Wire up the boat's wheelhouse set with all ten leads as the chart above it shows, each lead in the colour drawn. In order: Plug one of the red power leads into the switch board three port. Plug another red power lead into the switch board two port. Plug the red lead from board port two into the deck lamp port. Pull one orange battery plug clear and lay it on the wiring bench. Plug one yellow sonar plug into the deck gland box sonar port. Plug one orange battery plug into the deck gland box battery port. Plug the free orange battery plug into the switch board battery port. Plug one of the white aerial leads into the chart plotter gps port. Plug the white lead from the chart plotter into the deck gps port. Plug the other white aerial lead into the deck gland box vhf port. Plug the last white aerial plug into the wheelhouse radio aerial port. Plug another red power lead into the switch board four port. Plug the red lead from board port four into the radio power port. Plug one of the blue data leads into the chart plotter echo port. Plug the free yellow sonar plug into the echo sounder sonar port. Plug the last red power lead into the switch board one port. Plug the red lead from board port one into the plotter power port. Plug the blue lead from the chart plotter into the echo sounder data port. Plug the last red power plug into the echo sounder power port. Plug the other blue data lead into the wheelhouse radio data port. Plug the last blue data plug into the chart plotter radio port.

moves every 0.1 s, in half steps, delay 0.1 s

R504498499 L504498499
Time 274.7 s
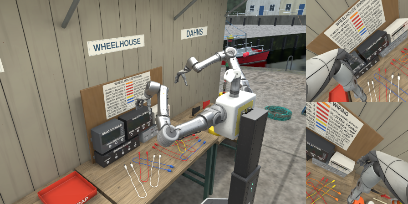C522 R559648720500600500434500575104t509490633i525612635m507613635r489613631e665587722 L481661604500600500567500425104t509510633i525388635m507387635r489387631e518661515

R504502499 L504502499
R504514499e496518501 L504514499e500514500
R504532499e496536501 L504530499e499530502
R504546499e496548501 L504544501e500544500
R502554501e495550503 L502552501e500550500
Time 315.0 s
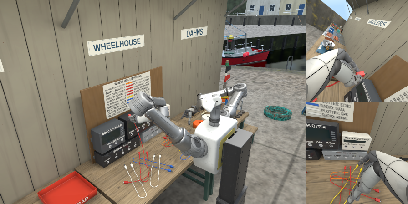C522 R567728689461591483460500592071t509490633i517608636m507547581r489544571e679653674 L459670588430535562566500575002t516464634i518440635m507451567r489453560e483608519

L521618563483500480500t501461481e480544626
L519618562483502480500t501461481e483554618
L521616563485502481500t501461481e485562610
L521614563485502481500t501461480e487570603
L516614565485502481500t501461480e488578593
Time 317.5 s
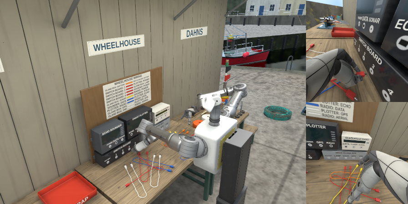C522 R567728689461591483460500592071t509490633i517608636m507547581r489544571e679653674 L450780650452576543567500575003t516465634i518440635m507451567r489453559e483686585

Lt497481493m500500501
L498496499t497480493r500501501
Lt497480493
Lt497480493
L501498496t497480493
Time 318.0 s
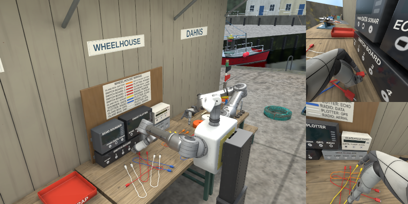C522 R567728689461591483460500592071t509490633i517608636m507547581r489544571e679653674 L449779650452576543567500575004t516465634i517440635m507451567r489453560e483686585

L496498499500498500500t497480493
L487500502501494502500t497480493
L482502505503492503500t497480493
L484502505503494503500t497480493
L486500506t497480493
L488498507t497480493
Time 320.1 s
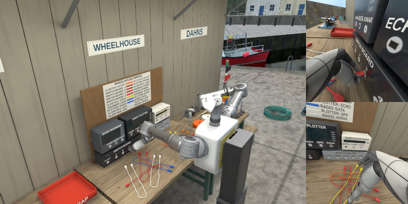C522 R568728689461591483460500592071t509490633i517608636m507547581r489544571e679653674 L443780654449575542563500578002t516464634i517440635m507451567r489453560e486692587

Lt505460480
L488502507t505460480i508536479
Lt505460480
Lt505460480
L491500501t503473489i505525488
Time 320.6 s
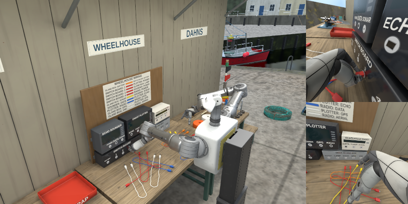C522 R567728689461591483460500592071t509490633i517608636m507547581r489544571e679653674 L443780655449575542563500578002t516464634i517440635m507451567r489453560e486692587

L496500499t501493498i501506498
L499498496t500501500i500499500
L501498496
Li500499500
L504498495t500500499
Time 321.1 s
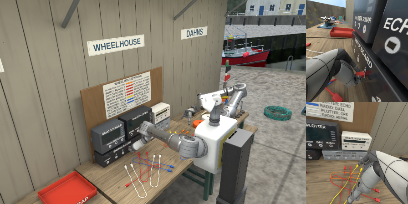C522 R567728690461591483460500592071t509490633i517608636m507547581r489544571e679653674 L443780655449575542563500578006t516466634i517438635m507451567r489453560e486691587

L507498492t500503500i500497500
L514500488499504498500t499503500i499494500m500502503r500502504
L520500483497506497500t500495499i500503499m499502512r501503511
L518498482497506497500t501486497i501513497m500502509r501502507
L515498486t500500501i500499500m500500506r500501505
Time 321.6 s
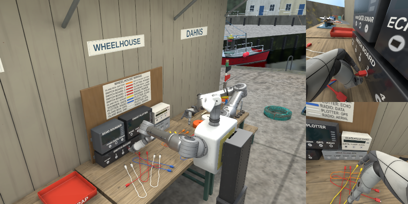C522 R567728689461591483460500592071t509490633i517608636m507547581r489544571e679653674 L446780653451576542565500576005t516466634i517436635m507453574r489456567e484688586

Lt500501501i500497501m500500504r500500503
L504500495t499500500i500501500m500500503r500500502
Lt501485495i502516495m500500499r500500499
Lt500501500i499498500m500500499r500500499
Lt499501502i499495502m500500501r500500501
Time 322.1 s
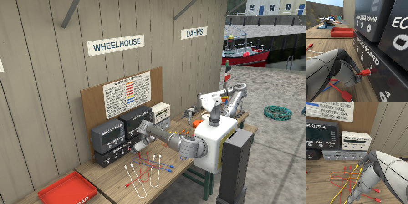C522 R567728689461591483460500592071t509490633i517608636m507547581r489544571e679653674 L447780651452577542566500575000t517459633i518442634m507453578r489456570e483688585

Lt499498500i500502500m500500501r500500501
Lt500495498i501507498m500500499r500500499
L501498498t500501500i500501500m499500500r499500500
L498498501t500498501m500500501r500500501
L494498505t500495499i501505498m500500501r500500501
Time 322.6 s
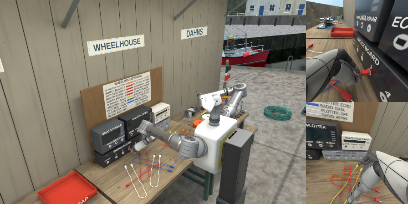C522 R567728689461591483460500592071t509490633i517608636m507547581r489544571e679653674 L447780651452577542566500575000t517461633i517440635m507453579r489457570e484688586

L490500505t501484495i503516494m500500497r500500497
L488500507t503475489i505526488r500500497
L487500509t503474489i505526488m500500496r500500497
L487500509t503475489m500500497r500500497
L487500509t503475489m500500497
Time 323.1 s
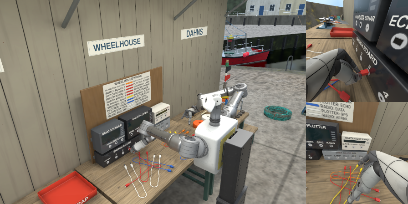C522 R568728689461591483460500592071t509490633i517608636m507547581r489544571e679653674 L446780652452577542566500575000t517458633i518441635m507453577r489456568e484690586

Lt503475489m500500497r500499497
Lt503475489m500500497r500499497
Lt503475489m500500497r500499497
R495506503500504500500t501504501i499500500 L488500507t503476490i505524489
R484526510499518504500t501508501i499497500 L494500500t501487495i503514494m500500501r500501502
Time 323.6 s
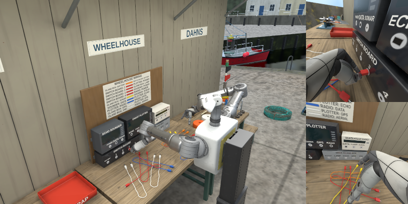C522 R567728689461591483460500592071t509490633i517608636m507547581r489544571e679653674 L446780653452577542566500575000t517458633i518441635m507453572r489455563e484690586

R473550521498534508500t502510501i500494500 L499498498t499504499i500496499m500500502r500501506
R462570530497550510500t502511500i500491500 Lt498513501i499486501m500500508r500502507
R457580533498558512500t501509500i500491500 Lt498515501i498485501r500500506
R455582532502562513500t502509500i500490500 L499498496t498513501i498486501
R455582532504564514500t501509500i500491500 L504492493t499505500i499496500m500500502
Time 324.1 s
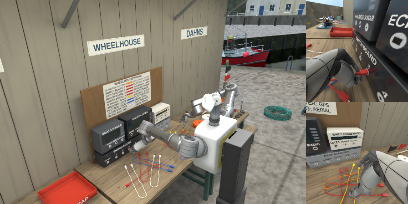C522 R558745698450587497497502600051t511505634i516597636m507547581r489544571e656661689 L446781653452577542566500575014t515470634i517428635m507453579r489457570e484689586

R455584532506564514500t502510500i500491500e355580550 L507482490t500501500
R452586533507564512500t502509500i500491500e357590536 L512474487t500499500i500502500
R450586535507564511500t501509500i500490500 L521466479
R453582532507560511500t501508500i500489499 L531458468t500499500
R461570524508552509500t501507500i500493499 L544452453498502499500
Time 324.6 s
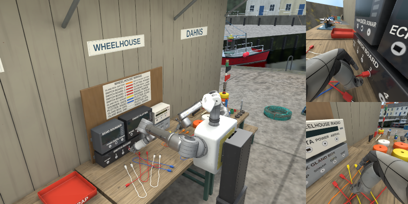C522 R545767709448580530551501586030t513519634i516582636m507547580r489544571e622684697 L449775650452576543566500575017t515473634i516426635m507453580r489456571e481681584

R472552517508540507500t501507500i500493500 L545448436498508499500
R486526506505522504500t500504499i501492499m500501499 L530448417497520497500
R496506499t500499500i499500500m500501500 L509448402494530494500
Rt500501500i500499500 L495448392492536493500
Rt500502500i500498500 L490448388492538493500
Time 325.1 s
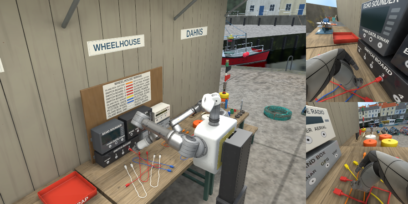C522 R541776713453577544569500572020t514525634i516574635m507547580r489544571e612693696 L457762631461579548578500563016t515472634i516426635m507453580r489456571e471660569

Rt502523494i503477493m500500498r500500498 L490450388492540493500
Rt500501500i499500500m500499500r500499500 L492450391491540495500
Rt500498501i499506501 L492448391489540496500e479424377
Rm500500501r500500501 L492448391489540496500e485432357
L494448391490540497500e482460321
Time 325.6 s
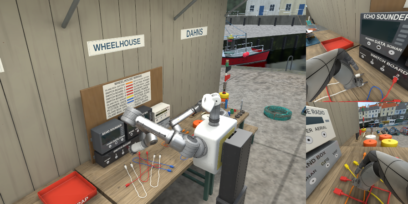C522 R540776713454577544569500572013t515530634i516571635m507546580r489543571e613693696 L455749602483584552595500530016t515472634i516426635m507453580r489456571e463639535

L493450393490540497500e486488287
L491450393490540497500e507506272
L489450392490540499500e534522266
L491448393492540500500e561542268
L493450400492538500500e579558290
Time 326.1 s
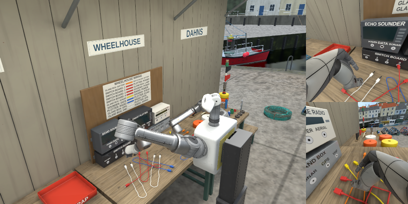C522 R540776712454577544569500572016t515528634i516573635m507547580r489544571e613693696 L453736574503589546600500494016t515472634i516426635m507453580r489456571e468641475

L495456415494534500500e581562339
L496466438496526501500
L497482470
L498494493500504500500
hold
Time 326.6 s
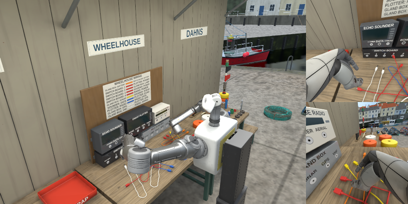C522 R540776712454577545569500572016t515528634i516573635m507547580r489544571e612694696 L453728558512591541596500472016t515472634i516426635m507453580r489456571e481651449

hold
hold
hold
R502496501 L505498497
L506498500
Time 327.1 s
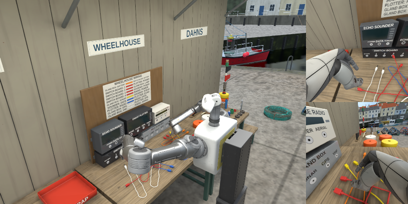C522 R540776712454577544569500572016t515528634i516573635m507547580r489544571e612693696 L452728558512591541596500472016t515472634i516426635m507453580r489456571e482652449

R502498501
hold
L502498499
hold
R496504507
R483512520500498500500
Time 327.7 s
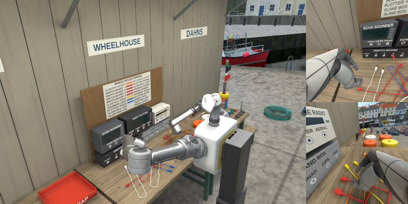C522 R540776713454577544569500572016t515528634i516573635m507547580r489544571e612694696 L453728558512591541596500472016t515472634i516426635m507453580r489456571e482652449

R471522533500496500500
R462528543500494500500
R465532538500494500500
R479532527t500502500
R490528514t501505500i500497500
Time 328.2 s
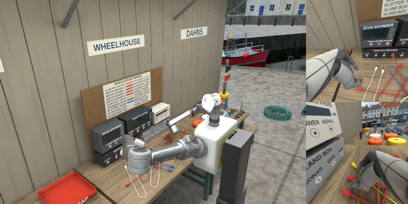C522 R532783722452577543567500575016t515528634i516573635m507547580r489544571e607698695 L453728558512591541596500472016t515472634i516426635m507453580r489456571e482652449

R498522506t501506500i500494500
R500514500t501505500i501491500
Rt501504500i500496500
Rt500504500i500495500
Rt500506498i500495498
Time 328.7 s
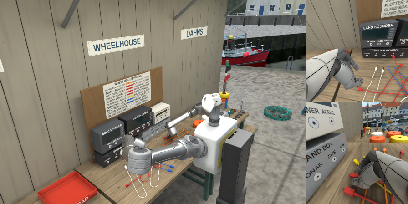C522 R531787723452577543566500575005t516535634i517566635m507547580r489544571e606701694 L453728558512591541596500472016t515472634i516426635m507453580r489456571e482652449

Rt502519493i503481493m500500497r500500497
Rt503530487i505471486
R502494499503498503500t503533485i506469484m500500496r500500497
R502488499508498509500t504533484i506467483m500500497r500500497
R507478496514500517500t504534484i505466482m500500497r500500497
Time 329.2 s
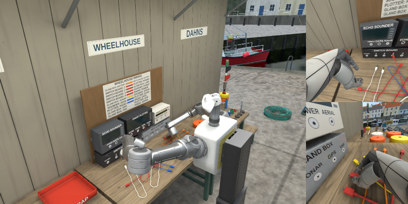C522 R531787723451575543566500575000t517539633i519563635m507547576r489544568e607700694 L453728558512591541596500472016t515472634i516426635m507453580r489456571e482652449

R511468493521500525500t504534483m500500497r500500497
R513464491527500529500t504535483i506465481m500500497r500501497e499490502
R512466489527500529500t505537481i507464480m500500497r500501497e463462499
R507474492518500522500t505536481m500500497r500501497e453460496
R502486499509502511500t505536481m500500497r500501497e470476497
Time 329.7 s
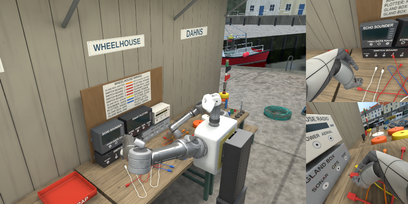C522 R532778721436553556565500576000t517539633i518563635m507547572r489545563e604695695 L453728558512591541596500472016t515472634i516426635m507453580r489456571e482651449

R502496501t504536482m500500497e488494498
Rt505536482m500501497r500501498
Rt505536482r500501499
Rt505536481
Rt505536481
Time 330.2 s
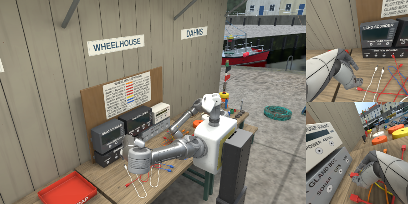C522 R532777721435550557566500575001t517539633i517563635m507548568r489546560e602694694 L453728558512591541596500472016t515472634i516426635m507453580r489456571e482651449

R502502501t505536482
Rt505536482
Rt505536482
Rt505536481
Rt505536481
R502492499t505536482
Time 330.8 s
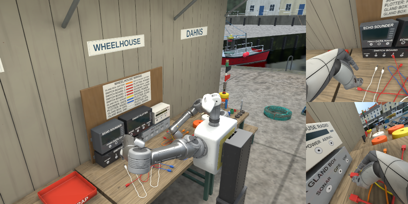C522 R532778722435550557566500575001t517539633i517563635m507549568r489546560e602694694 L453728558512591541596500472016t515472634i516426635m507453580r489456571e482651449

R509470492503500503500t505536482
R517444486506500506500t505536482e505466504
R522420482509500511500t505536481e508442507
R525400479512500514500t505536481e511430505 Le496496505
R528382477514500517500t505536482e518424503
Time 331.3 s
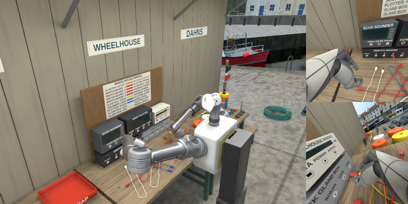C522 R536761718432542560566500575001t517539633i517563635m507549568r489546560e605683696 L453728558512591541596500472016t515472634i516426635m507453580r489456571e482651449

R528370477516500517500t505536482e523418501
R528364477516500517500t505536482e520408496
R526364477518500518500t504536481e501394484 Le494500505
R525364479517502520500t504536481e487382473
R525362479517502520500t504536482e504392472
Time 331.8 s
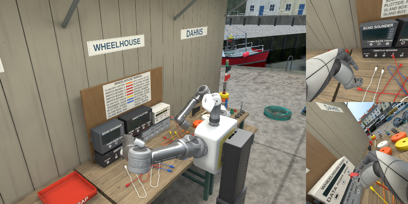C522 R543726712426522564566500575001t517539633i517563635m507549568r489546560e608656693 L453728558512591540596500472016t515472634i516426635m507453580r489456571e482652449

R526360477518502518500t504536482e521404471
R528362477518502518500t504536482e530410470
R527364479517500520500t504536481e541420469
R524362482517500520500t504536481
R516360488517502520500t504536482
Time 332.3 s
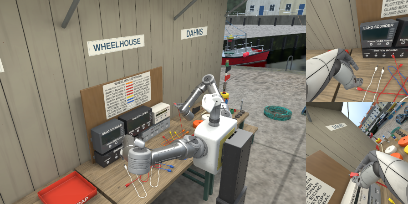C522 R549689707425501566566500575001t517539633i517563635m507549568r489546560e620634685 L453728558512591541596500472016t515472634i516426635m507453580r489456571e482652449

R511360493517502520500t504536482
R508362494517500520500t504536482e559454470
R508362494516500517500t504536481i508463479e560458468
R511358493513500512500t504536481e567464466
R511356493t504536482e571472465
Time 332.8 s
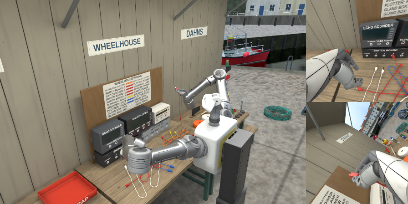C522 R551652705426481565566500575001t517539633i517563635m507549568r489546560e638622677 L453728558512591541596500472016t515472634i516426635m507453580r489456571e481651449

R511356493503500503500t504536482e567478466
R510358495501500502500t504536482e557484469
R508364494t504536482e545490476
R507374496t504536481
R505390497t504536481
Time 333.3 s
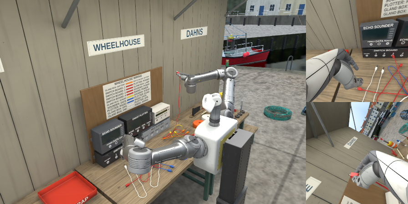C522 R552616703427480565566500575001t517539633i517563635m507549568r489546560e652618669 L453728558512591541596500472016t515472634i516426635m507453580r489456571e481652449

R504402499t504536482
R504408499t504536482
R502410499t504536482
R505408497t504536482e495478482
R503412497t504536482
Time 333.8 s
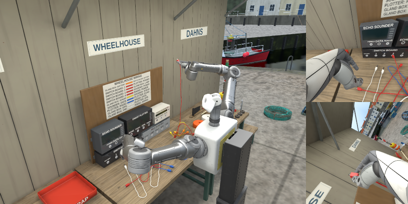C522 R552591703427480565566500575001t517539633i517563635m507549568r489546560e654614665 L453728558512591541596500472016t515472634i516426635m507453580r489456571e481651449

R503424497t504536482
R504442499t504536482e487498502
R504468499t504536482e489504507
R504490501t504536482
Rt504536482
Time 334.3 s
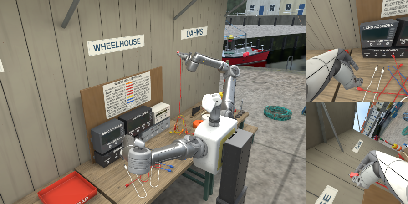C522 R552579703427480565566500575001t517539633i517563635m507549568r489546560e652613664 L453728558512591541596500472016t515472634i516426635m507453580r489456571e481652449

Rt504536482
Rt504536482
Rt504536482
R504498499t504536482
R504498499t504536482
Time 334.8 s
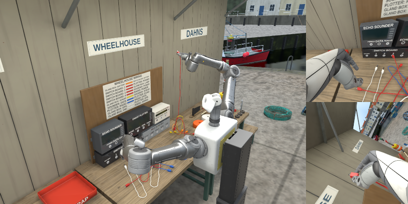C522 R552579703427479565566500575001t517539633i517563635m507549568r489546560e652613665 L453728558512591541596500472016t515472634i516426635m507453580r489456571e481652449

Rt504536482
R505498497t504536482
Rt504535482
Rt504535482
Rt504536482
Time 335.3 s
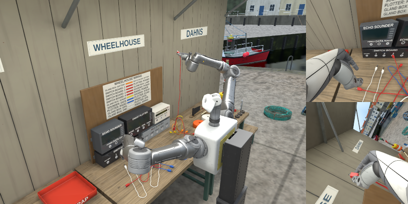C522 R553579703427479565566500575001t517539633i517563635m507549568r489546560e652613664 L453728558512591541596500472016t515472634i516426635m507453580r489456571e481652449

R497494489t504536482
R488490471t504536482
R477482453t504535482
R470478441t504535482
R466476433t504535482
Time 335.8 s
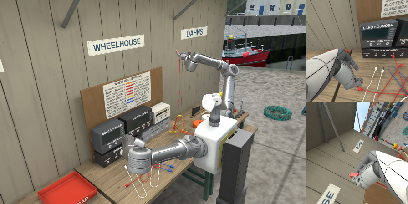C522 R549577696427479565566500575001t517539633i517563635m507549568r489546560e649610663 L453728558512591540596500472016t515472634i516426635m507453580r489456571e481652449

R466476433t504535482
R467476436t504535482e454460465
R469476436t504535482
R469474436t504535482
R469476436t504535482
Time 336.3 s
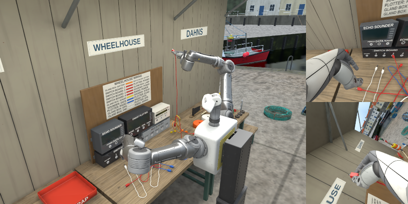C522 R538570677427479565566500575001t517539633i517563635m507549568r489546560e635598653 L453728558512591541596500472016t515472634i516426635m507453580r489456571e481651449

R469476436t504535482
R469476438t504535482
R471478443t504535482
R479482454t504535482
R490488472t504535482
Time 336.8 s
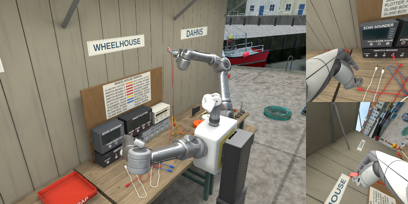C522 R530565663427479565566500575001t517539633i517563635m507549568r489546560e626592645 L453728558512591541596500472016t515472634i516426635m507453580r489456571e481651449

Rt504535482
R506498502t504535482
Rt504535482
Rt504535482
Rt504535482
